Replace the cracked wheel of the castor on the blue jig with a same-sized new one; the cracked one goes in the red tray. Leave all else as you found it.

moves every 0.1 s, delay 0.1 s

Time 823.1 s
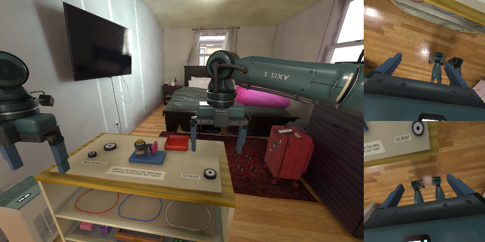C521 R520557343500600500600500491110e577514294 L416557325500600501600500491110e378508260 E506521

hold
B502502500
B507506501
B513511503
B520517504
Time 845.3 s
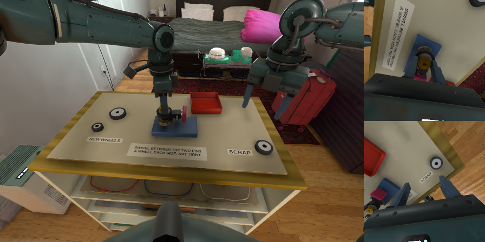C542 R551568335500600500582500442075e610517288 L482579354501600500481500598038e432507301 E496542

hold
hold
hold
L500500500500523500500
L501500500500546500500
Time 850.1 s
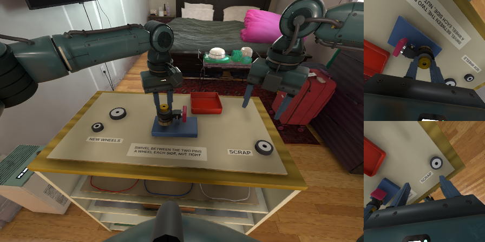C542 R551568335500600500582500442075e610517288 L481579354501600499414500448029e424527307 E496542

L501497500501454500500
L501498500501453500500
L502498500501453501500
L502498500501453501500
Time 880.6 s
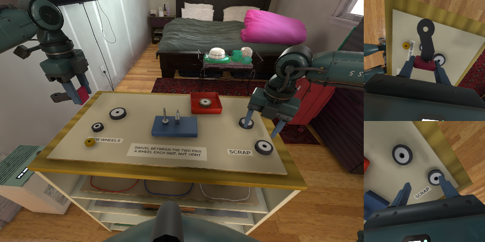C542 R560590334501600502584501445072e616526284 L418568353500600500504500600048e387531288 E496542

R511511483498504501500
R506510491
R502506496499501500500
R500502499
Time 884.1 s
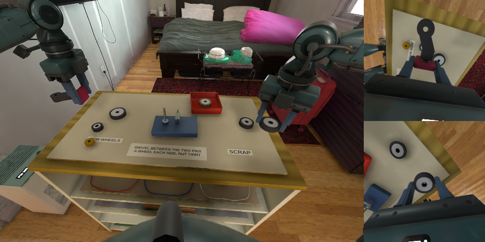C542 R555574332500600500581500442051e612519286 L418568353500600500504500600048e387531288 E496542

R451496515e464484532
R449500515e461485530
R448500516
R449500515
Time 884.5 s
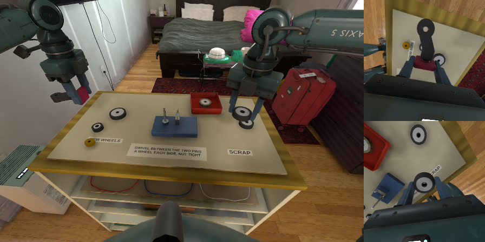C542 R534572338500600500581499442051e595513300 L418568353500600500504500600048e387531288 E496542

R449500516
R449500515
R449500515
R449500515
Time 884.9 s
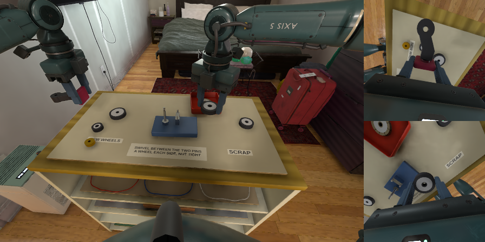C542 R512572344500600500581499442051e575513309 L418568353500600500504500600048e387531288 E496542

R450500515e449500511
R453500515
R458501513
R466505510
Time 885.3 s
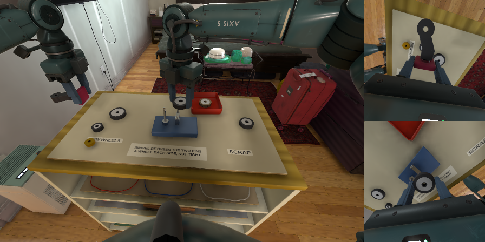C542 R491572351500600500581500442051e554515313 L418568353500600500504500600048e387531288 E496542

R475507508
R486509505
R495510503
R499506501
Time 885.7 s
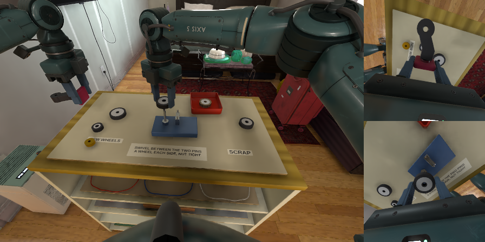C542 R481575353500600500581500442051e546518314 L418568353500600500504500600048e387531288 E496542

R500502500
hold
hold
hold
R501502500
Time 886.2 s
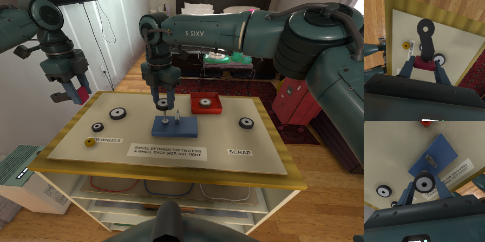C542 R481576353500600500581500442051e546518314 L418568353500600500504500600048e387531288 E496542

R501504500
R501506500
R500506500
hold
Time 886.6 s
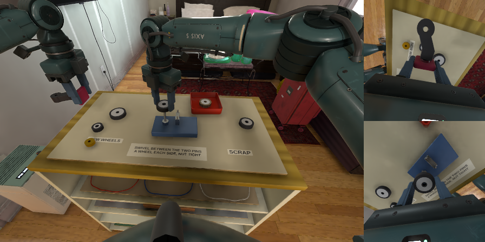C542 R482578353500600500581500442051e546519314 L418568353500600500504500600048e387531288 E496542

hold
R500500500
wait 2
R500504500
R500510500
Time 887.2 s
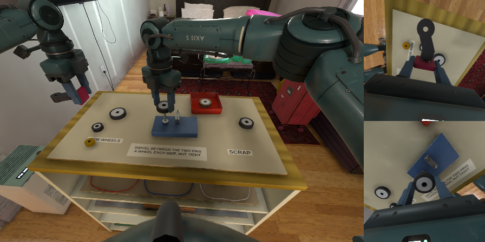C542 R482579353500600500581500442051e546520314 L418568353500600500504500600048e387531288 E496542

R500517500
R500520500
R500521500
R500520500
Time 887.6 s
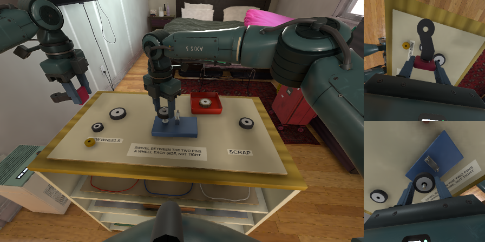C542 R481587353500600500582500442051e546523315 L418568353500600500504500600048e387531288 E496542

R501516500
R500512501500500500516
R500507501
R500503500
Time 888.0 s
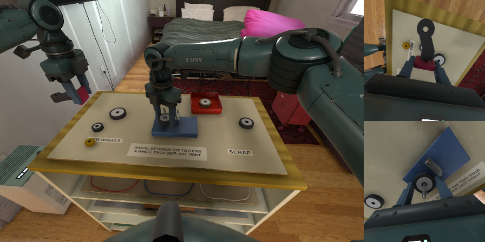C542 R482593353500600500581500442064e546526316 L418568353500600500504500600048e387531288 E496542

hold
hold
hold
R500493500
R500486500
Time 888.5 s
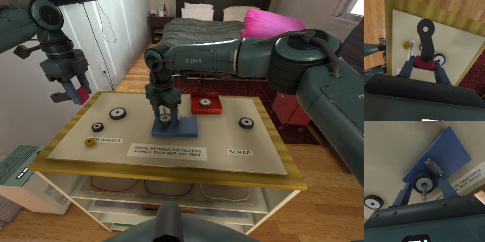C542 R482593353500600500581500442067e546526316 L418568353500600500504500600048e387531288 E496542

R500478500
R500474500
R500471500
R502471499500500500505 L501499500
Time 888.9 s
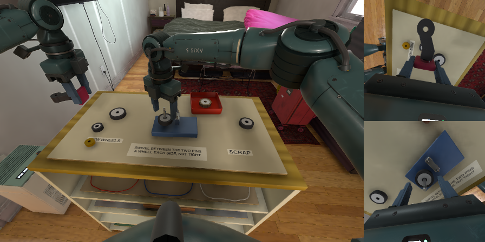C542 R482583354500600500581500442067e546521315 L418568353500600500504500600048e387531288 E496542

R512473500 L507499500
R525477501e522484496 L516500500
R539485503e534487496 L529500501
R548492503 L538500502
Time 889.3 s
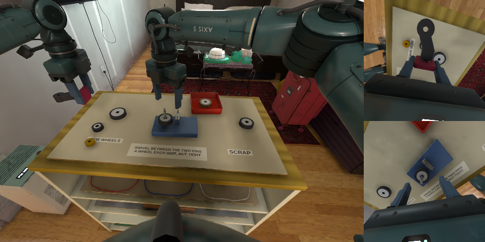C542 R489572354500600500581500442072e555515313 L423568353500600500503500600048e390531290 E496542

R552498503 L546499502
R552499503 L550500501e525495517
R553500503 L552500501
R553500503 L552499502
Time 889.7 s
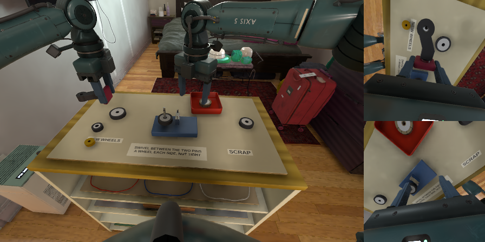C542 R511571355500600500581500442072e575514310 L443568354500600500504500600048e400529298 E496542

R552501503 L552500502
R552501503e535501485 L552500502
R552501503 L552500502
R552504504 L552500502
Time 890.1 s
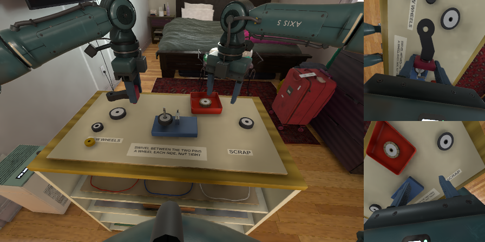C542 R534571357500600500581500442072e591516304 L466568355500600499503501600048e416529305 E496542

R548514503 L552501502e543497510
R543524503 L551501502e544495507
R532531502 L547503502
R521535501 L541507502
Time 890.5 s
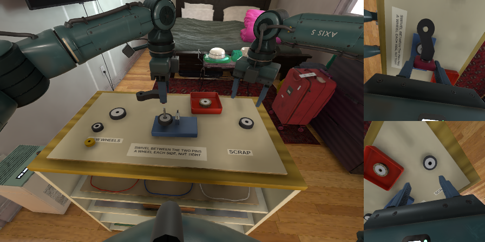C542 R553578358500600500581500442072e601522299 L488568356500600499503501600048e435528308 E496542

R511533501 L529512501
R505527501 L517516501
R502519501 L507515500
R500513500 L502511500
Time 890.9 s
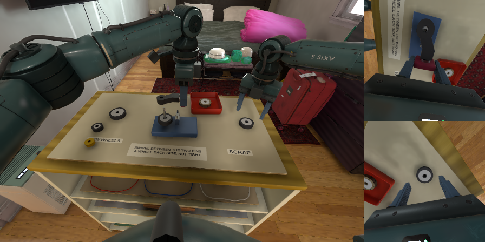C542 R558591359500600500582500442072e603527299 L499574357500600500503500600048e443531309 E496542

R500506500 L500506500
R500502500
hold
hold
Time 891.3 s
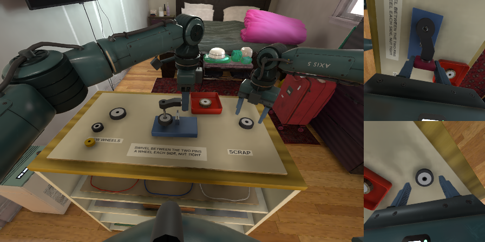C542 R558594359500600500581500442072e603528299 L499577357500600500503500600048e443532309 E496542

L500501500
L499503500
L499504500
L500505500
L500505500
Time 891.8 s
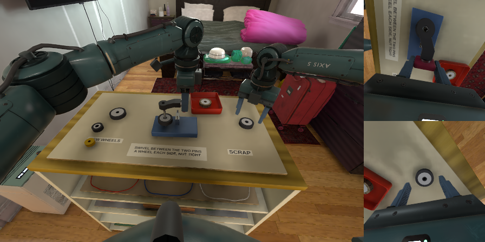C542 R558594359500600500581500442072e603527299 L499578357500600500503500600048e442533309 E496542

L500503500
hold
hold
R500505499 L500507500
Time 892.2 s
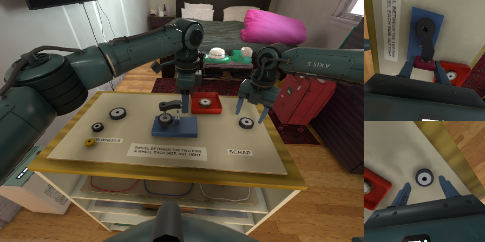C542 R558594359500600500581500442072e603527299 L499579357500600500503500600048e442533309 E496542

R500511499 L500514500
R501515500e499502501 L500518500
R500516500 L500520500
R499512500 L500517500e496505499
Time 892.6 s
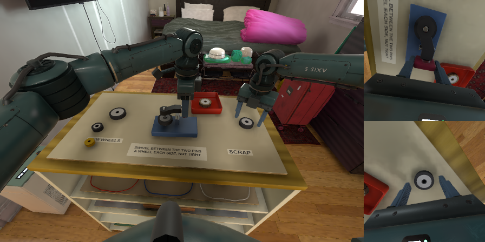C542 R558599358500600500581500442072e603528299 L499586357500600500503500600048e442537309 E496542

R500509500 L500511500
L500505500
hold
R500500500
